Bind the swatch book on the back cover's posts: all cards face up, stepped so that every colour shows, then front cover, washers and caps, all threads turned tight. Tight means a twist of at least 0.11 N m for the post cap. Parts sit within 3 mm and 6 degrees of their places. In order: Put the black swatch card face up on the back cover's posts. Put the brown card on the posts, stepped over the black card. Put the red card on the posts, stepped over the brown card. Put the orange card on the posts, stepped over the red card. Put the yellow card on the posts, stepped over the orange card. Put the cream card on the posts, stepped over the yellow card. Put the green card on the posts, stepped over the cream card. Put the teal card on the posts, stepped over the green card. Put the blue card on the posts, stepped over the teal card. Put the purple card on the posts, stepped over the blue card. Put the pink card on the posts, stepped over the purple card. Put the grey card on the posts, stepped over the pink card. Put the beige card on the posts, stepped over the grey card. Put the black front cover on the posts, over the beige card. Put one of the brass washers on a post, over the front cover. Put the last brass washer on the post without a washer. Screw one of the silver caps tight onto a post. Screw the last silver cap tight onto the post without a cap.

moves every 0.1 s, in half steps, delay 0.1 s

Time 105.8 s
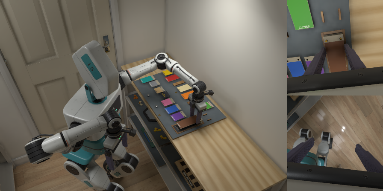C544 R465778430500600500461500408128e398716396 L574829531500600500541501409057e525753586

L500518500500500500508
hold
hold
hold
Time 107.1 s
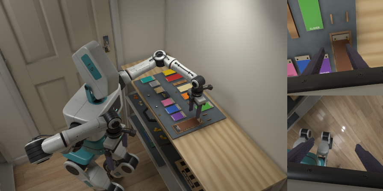C544 R465778429500600500460500408128e398716396 L573822540500600500542500409065e521752594

L490500604e457510569
L490500604
L488500606
L488500606
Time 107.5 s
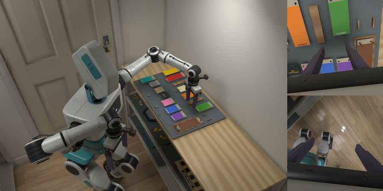C544 R465778430500600500460500408128e398716396 L571822563500600500541500409065e512755610

L490500604
L490500604
L490500604
L490500604
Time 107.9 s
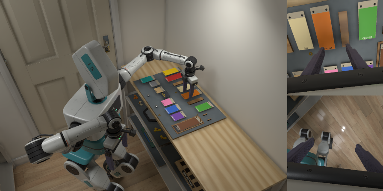C544 R465778430500600500460500408128e398716396 L569822586500600500541500409065e502761621

L490500604
L490500604
L490500604
L490500604
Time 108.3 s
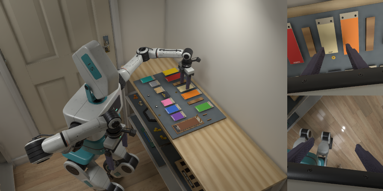C544 R465778430500600500460500408128e398716396 L567822609500600500541500409065e495766627

L488500606
L490502604
L490510602502500499500
L492518593
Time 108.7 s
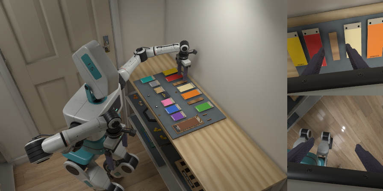C544 R465778430500600500460500408128e398716396 L564822632500600499541500409065e491769629

L493528572
L496532548
L499520523
L500506507
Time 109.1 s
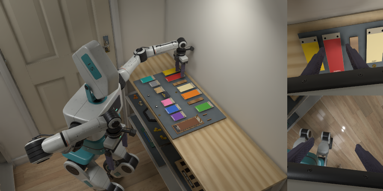C544 R465778430500600500460500408128e398716396 L562827649500600499541499409065e490769629

hold
hold
L500514500
L500526500
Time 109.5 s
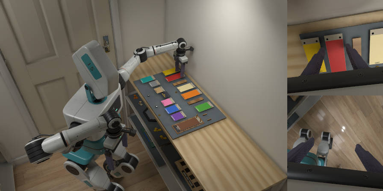C544 R465778430500600500460500408128e398716396 L562828649500600500541500409065e490769629

L500526500
L500518500
hold
L500502500
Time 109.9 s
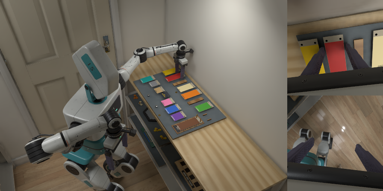C544 R465778430500600500460500408128e398716396 L562833649500600500541500409065e490770630

L500500500500500500495
hold
L500500500500500500495
hold
L500500500500500500495
